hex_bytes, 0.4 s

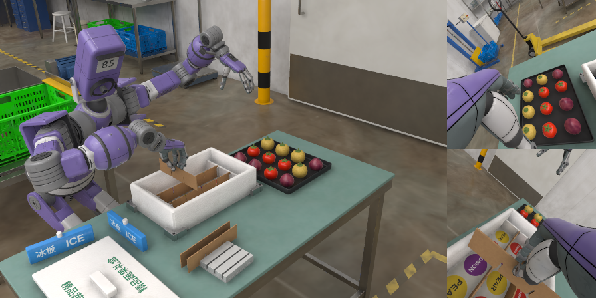R -193 745 1327, 11 99 9, 61 -14 78, 0, tips 16 40 124, 21 53 126, 3 51 124, -12 49 121. L 25 603 1689, 0 100 0, -89 0 45, 96, tips 15 12 123, 21 -106 124, 4 -106 125, -13 -107 122. Base. Camera 905, -2 46 89, 100 4 0

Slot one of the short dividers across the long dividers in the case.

8217FA89A8197FE7B9FFF800800800800800800800800800800800800800800800800800800000800800800800800800800800800800800800800800800
